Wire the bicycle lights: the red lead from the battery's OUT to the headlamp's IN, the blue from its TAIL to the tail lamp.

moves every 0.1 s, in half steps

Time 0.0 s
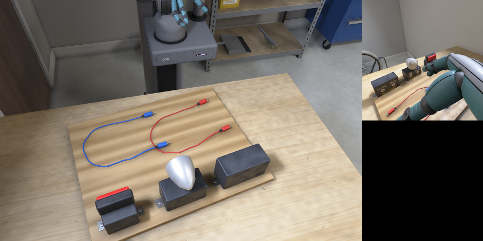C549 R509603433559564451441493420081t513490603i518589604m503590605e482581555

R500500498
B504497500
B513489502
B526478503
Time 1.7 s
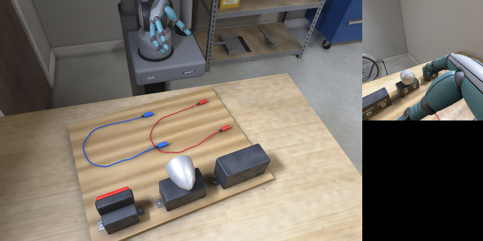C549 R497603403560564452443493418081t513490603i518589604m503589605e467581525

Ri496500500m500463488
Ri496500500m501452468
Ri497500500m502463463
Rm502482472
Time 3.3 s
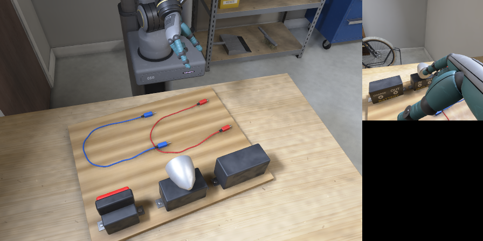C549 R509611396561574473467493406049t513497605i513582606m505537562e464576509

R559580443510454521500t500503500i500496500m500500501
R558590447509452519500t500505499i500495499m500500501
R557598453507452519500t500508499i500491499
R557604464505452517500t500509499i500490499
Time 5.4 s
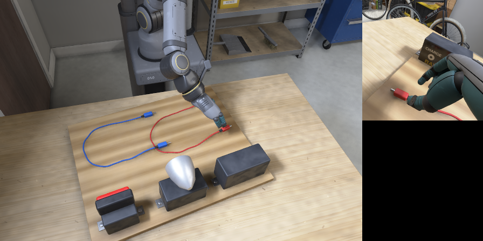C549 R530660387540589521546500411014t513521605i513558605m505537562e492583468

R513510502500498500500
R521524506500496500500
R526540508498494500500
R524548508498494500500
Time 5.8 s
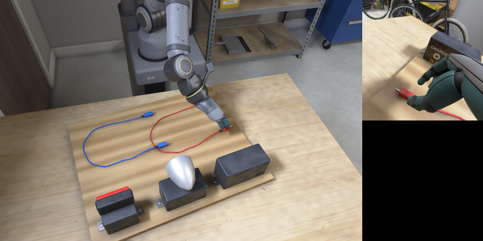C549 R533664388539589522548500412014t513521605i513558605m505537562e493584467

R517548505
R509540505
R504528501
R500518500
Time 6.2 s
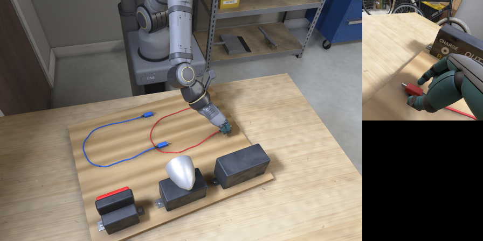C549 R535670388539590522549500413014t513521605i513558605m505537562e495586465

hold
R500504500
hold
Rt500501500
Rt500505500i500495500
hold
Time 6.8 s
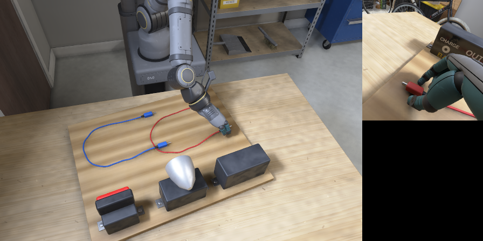C549 R535671388539590522549500413013t513521605i513557605m505537562e495587464

Rt500506500i500495500
Rt500506500i500495500
Rt500506499i500495500
Rt500507499i501495500
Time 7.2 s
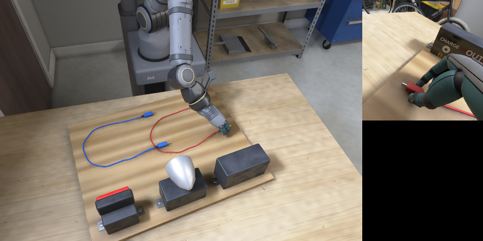C549 R535671388539590522549500413005t513526605i513551606m505537562e495587464

Rt500507499i501494500
Rt500505499i501496499
Rt500509497i501491496m500500498
Rt501514495i502487494m500500497
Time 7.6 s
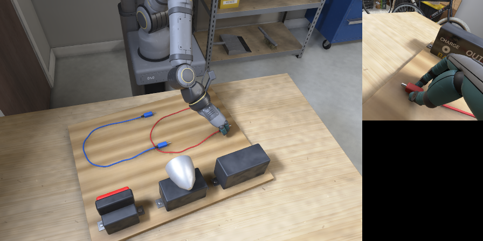C549 R535671388539590522549500413003t513527605i513549606m505537562e495587464

Rt500510497i501492497
Rt500507498i501496499m500500497
Rt500506498m500500497
Ri501495498
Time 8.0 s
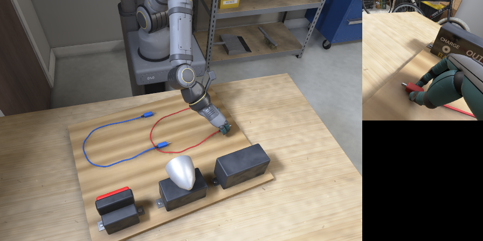C549 R535671388539590522549500413003t513528605i514549606m505537558e495587464

Rm500500497
hold
hold
R498494498
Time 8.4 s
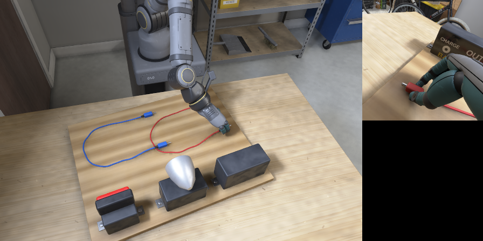C549 R535671388539590522549500413003t513528604i514549605m505537556e495587464

R498486500
R494472501502504500500
R489460504502508500500
R481452505502518500500
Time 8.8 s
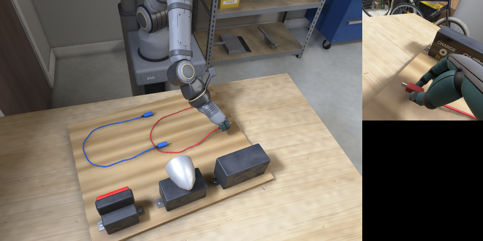C549 R534667389539589521547500412003t513528604i514549605m505537556e494585466

R473448507502526502500
R465448506502536502500
R458446503504544501500
R453448500504548501500
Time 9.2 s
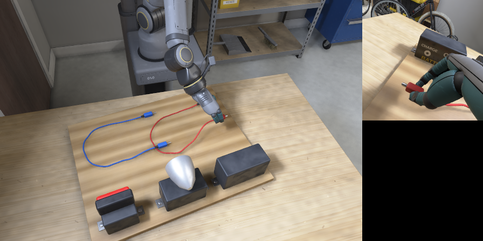C549 R529659389542589515530502405003t513528604i514549605m505537556e490580473

R448452495504550501500
R447458489502550502500
R446464483502552502500
R447472477502552502500
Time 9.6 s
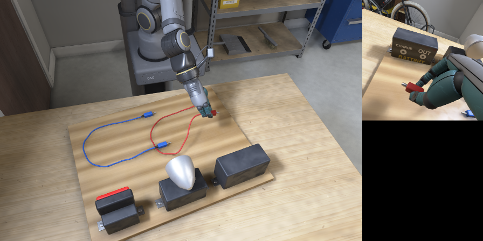C549 R521652388544590505503504400003t513528604i514549605m505537556e485577480

R446478469502552502500
R449486462500552500500e521502506
R450494456500552500500e538508499
R453502451498552500500
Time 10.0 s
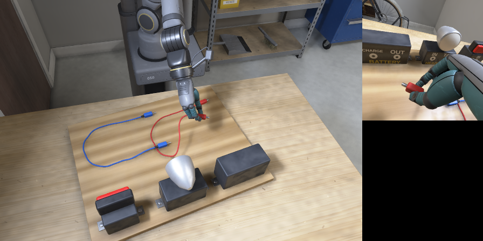C549 R513650382544590493476505403003t513528604i514549605m505537556e486577482

R456508449498552502500t501507498i501494498
R460512446498552502500t501506499
R466516447498552502500
R471520448498552502500
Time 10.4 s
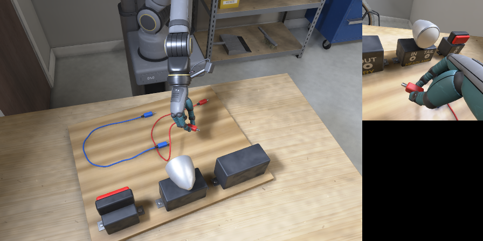C549 R507652373539590481450504413003t513527605i514549605m505537556e498581479

R473524450498552502500
R477526451496550503500
R479528453496550503500
R482528456496552501500
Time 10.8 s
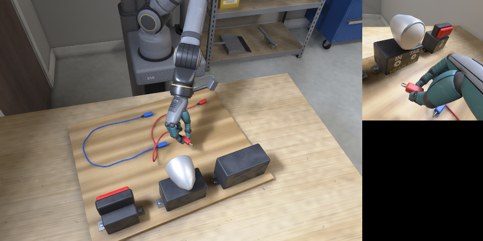C549 R503656365532590471429502430003t513527605i514549605m505537556e512591475

R484530458498552500500
R487530462496550501500
R489528463496546501500
R492526467496538503500
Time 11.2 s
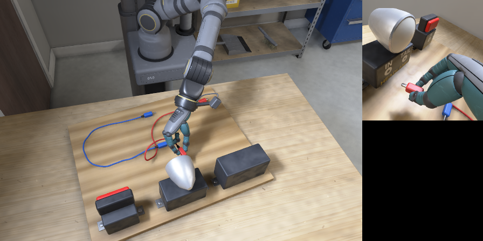C549 R501661359522590462413501451003t513527605i514549605m505537556e522605469

R492524469498532502500
R495522472498524500500
R498520478
R499514484
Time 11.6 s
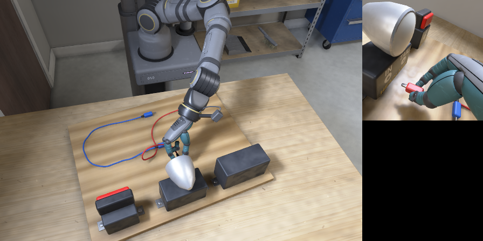C549 R500664355517589459407500463003t513527605i514549605m505537556e525614464

hold
R499504496500502500500
hold
Rt502507498i500495499
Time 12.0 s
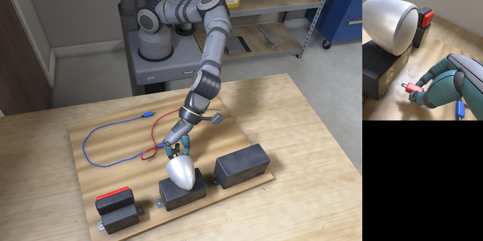C549 R501665354516589458407500464003t513527605i514549605m505537556e525615463

hold
hold
hold
R498498498
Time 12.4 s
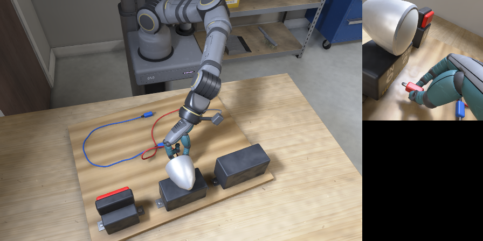C549 R501665354516589458407500464002t514528605i513550606m505537556e525615463

R498496498
hold
hold
Rt500505498i501494498
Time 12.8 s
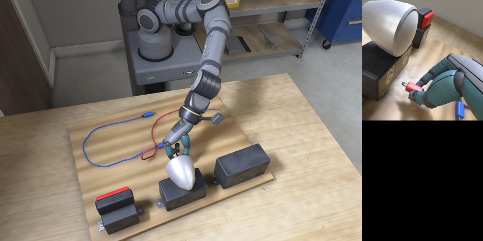C549 R500665354516589458407500464002t514528605i513550606m505537556e525615463

hold
hold
hold
hold
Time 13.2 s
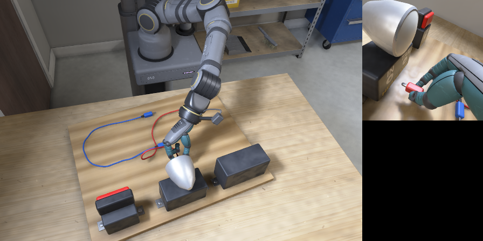C549 R500665354516589458407500463003t514527604i513549605m505537556e525615463

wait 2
R500500498498498498500
R501500496
R503500493495496497500
R503498491493494497500
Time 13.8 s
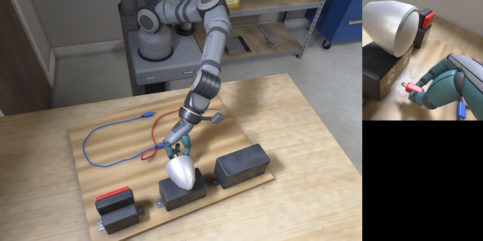C549 R501665353517589458407500463003t514527604i513549605m505537556e525615463

R504500487493494497500
R507500484493494497500
R509500480
R509500480
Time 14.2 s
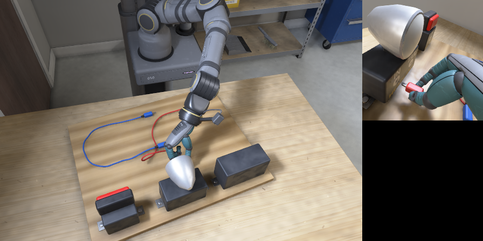C549 R502665351520587455408500460003t514527604i513549605m505537556e524615462

R507498481
R503500485
Rt499506498
hold
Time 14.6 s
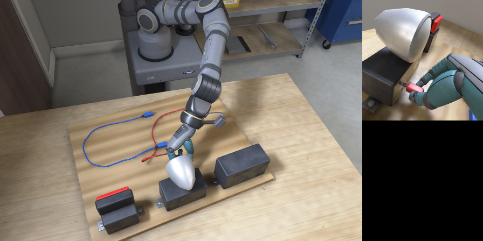C549 R503665349520587455409500459003t513528604i513549605m505537556e524616460

Rt500507499i501493498
Rt501508498i501491497m500501499
Rt502509498i502490497m500501498
Rt502510497i502489496
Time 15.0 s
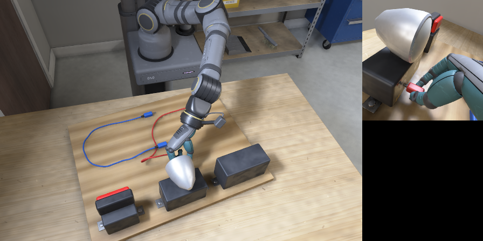C549 R503665349520587455409500460003t513528604i513549605m505538555e524616460

Rt502514495i503485494
R503498495t503522491i504478489
R509498494t503524490i504476488
R511498492i504476488m500500499
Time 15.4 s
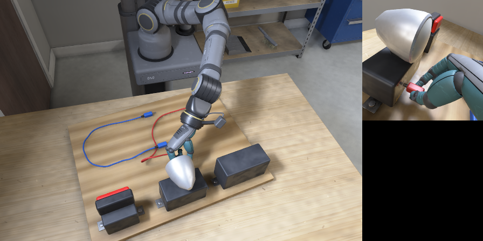C549 R503665349520587455409500460002t513529604i514548605m505538554e523616460

R510500490
R510500488
R510500486
R511500484
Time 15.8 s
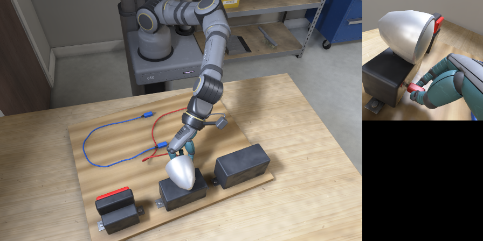C549 R504664348520587455408500460001t512529604i513549605m506538553e523617459

R511502484
hold
hold
hold
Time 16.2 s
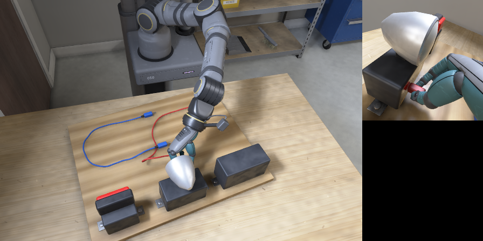C549 R504664347520587455408500460001t512530604i513549605m506538553e523618458

R509502492498498498500
Rt506523490
hold
hold
R504500497
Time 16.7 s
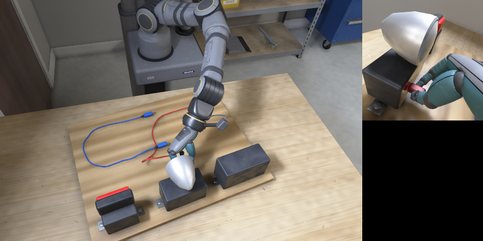C549 R504665347520587455408500460001t512530604i513549605m506538553e523618458

R501498504
R499498506
R497498507t504518493i504481492
Rt500506498i501493498
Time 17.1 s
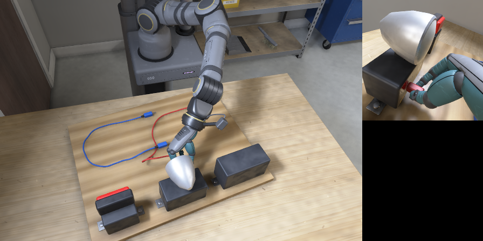C549 R504665347520587454409500459002t514529604i513549605m506538553e523617459

R499498504500500500500t499500500i500501500
Rt499499500i500501500
Rt499498500i500501500
R498498502t499498500i500501500
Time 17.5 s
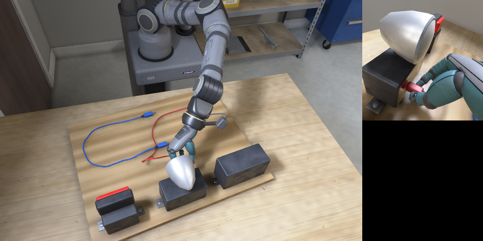C549 R504665348520587454409500460005t513527604i513552606m506538553e523617460

Rt499494500i500505500m500500501
Rt500494500i500507499m500500502
Rm500499506
Rt500497500m500500505
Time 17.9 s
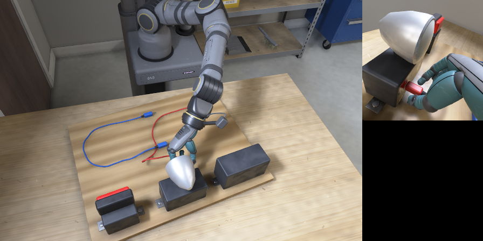C549 R504664348520587454409500460013t513522604i513558605m506537556e523616460

R498498500i500501500m500500505
R496490503m500500505
R497482509
R497470519500496500500
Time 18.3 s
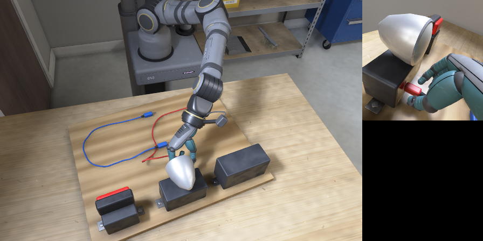C549 R504663349520587454409500460014t513521604i513559605m506537562e523616460

R497466531500490500500
R497466541502476500500
R498472547502466500500
R499478551502456502500
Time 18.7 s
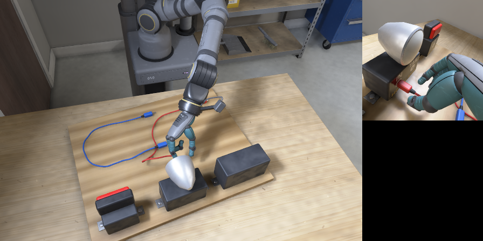C549 R504658355526587458414500449015t513521604i513559605m506537562e523608466

R499484553502450502500
R502488555502446502500
R502492555502446502500
R504494556502446502500
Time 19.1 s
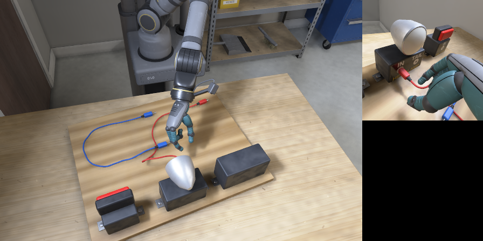C549 R504656363535587467432500427015t513521604i513559605m506537562e512592473

R504496556502446502500
R506496558500444502500
R506496558500444502500
R507496560500444502500
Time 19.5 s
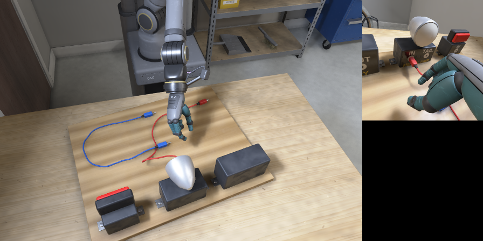C549 R506656373542588479456500410015t513521604i513559605m506537562e494581476

R507494560500446502500
R509496561500446502500
R511498563500444502500
R513500563500444502500
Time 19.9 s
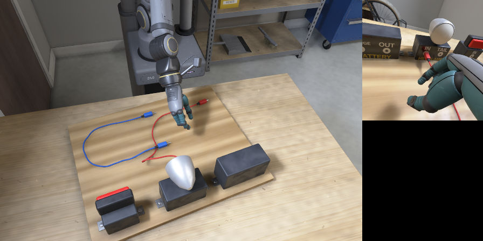C549 R507656383546589492483500402015t513521604i513559605m506537562e480577480

R513502565498444502500
R514504567498444502500
R515508571500444502500
R515510573500444502500
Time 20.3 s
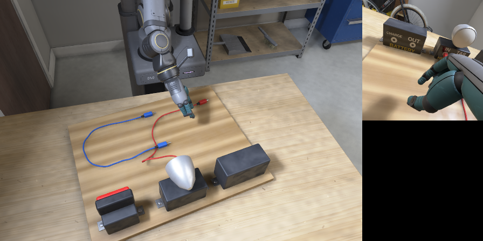C549 R509657394545589505512499401015t513521604i513558605m506537562e477575483

R518510576500444502500
R517510574500448502500
R517512572500454502500
R515510564500462500500
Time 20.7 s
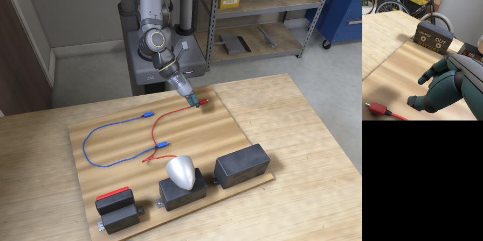C549 R512659406541590516538500408015t513521604i513559605m506537562e475575486

R514510556500470500500
R512508543500478500500
R509506529500484500500
R505504515
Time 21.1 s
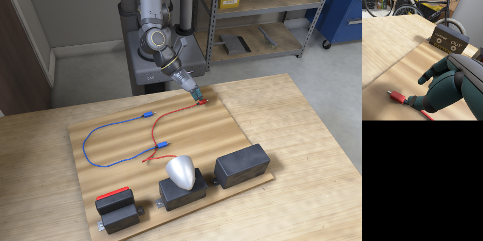C549 R514660413538590521549499413015t513521604i513559605m506537562e474575488

hold
hold
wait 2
R507506503t500502500i500499500
R512516508502502500500t500507499i500495499m500500499
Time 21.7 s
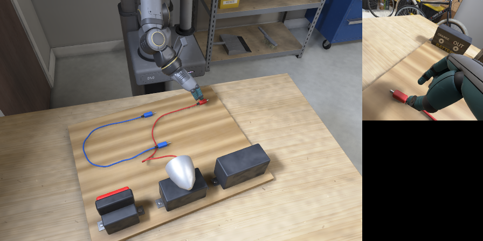C549 R514660414538590521550499414014t513521604i513558605m506537562e474575488

R521532513502506502500t500502500i500499500m499500500
R521544515502508502500t500499500
R519548513m500500501
R512546510
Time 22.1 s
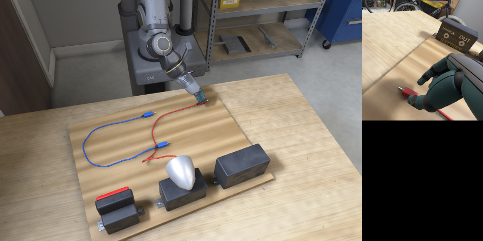C549 R517667416538590521547500412012t512522604i513557605m505537562e475575487

R507536505
R502524502
R500514500
hold
